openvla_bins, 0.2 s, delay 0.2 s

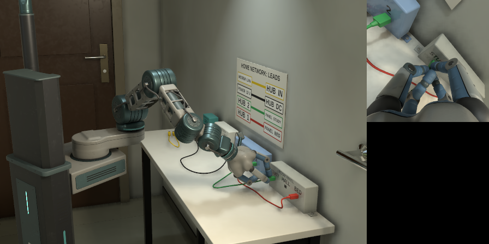R 276 193 1557, 73 55 40, 30 26 -92, 1, tips 0 -9 157, 22 0 157, 0 12 157, 12 0 137. Base. Camera 666, 0 -96 -28

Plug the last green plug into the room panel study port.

128 128 127 128 128 128 0 128 132 125 128 128 128 128 125 125 128 128 128 128 128 128
